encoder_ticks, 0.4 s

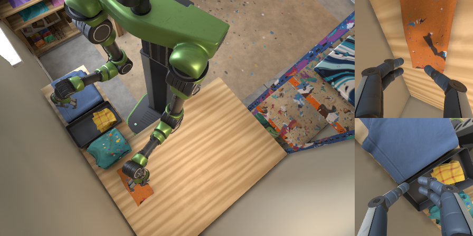R joints 15 -15 133 -22 -84 -148, 387 -339 173, 0 2 -100, -63 78 2, 18, tips 0 -18 145, 12 17 146, -12 17 146. L joints -3 4 100 -23 -107 -31, 561 242 94, 51 2 -86, -71 57 -41, 42, tips 0 30 145, 12 -29 147, -12 -29 147. Torso joints 705. Base. Camera 484 355 1399, -29 -9 -95, -52 85 7
2217,1874,3559,1801,1092,369,18,0,-18,145,12,17,146,-12,17,146,2012,2094,3182,1786,827,1695,42,0,30,145,12,-29,147,-12,-29,147,705,0,0,2048

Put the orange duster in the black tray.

2323,1874,3560,1820,1090,340,18,0,-18,145,12,17,146,-12,17,146,1976,2127,3138,1684,827,1501,42,0,30,145,12,-29,147,-12,-29,147,705,0,0,2048
